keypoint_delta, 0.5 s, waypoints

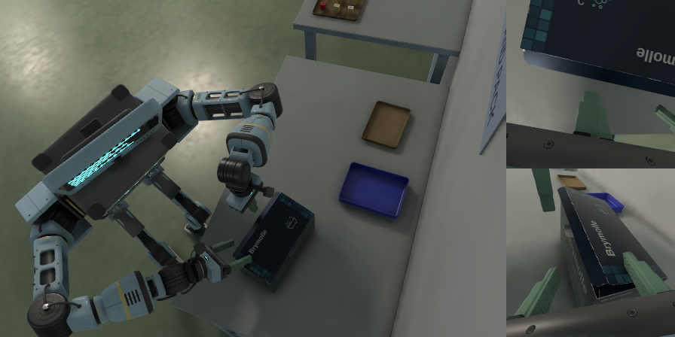R -215 1188 391, 77 42 47, 63 -40 -67, 85. L -168 1172 522, 11 99 -7, -56 0 -83, 0. Base. Camera 2136, -12 86 49, 99 14 0

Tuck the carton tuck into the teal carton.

R500500501502499496497504501 L527516481475502511480502518 B500500500
